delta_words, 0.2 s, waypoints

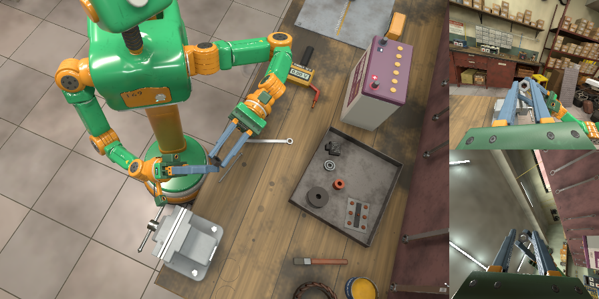R -13 680 235, 82 -55 -16, 57 75 34, 35. L 10 656 254, -58 7 -81, -79 -31 53, 24. Camera 964, 3 92 39, 100 -4 0

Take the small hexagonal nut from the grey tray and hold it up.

R right 5 up 5 away 4 tipaway 0 L right 0 close 24
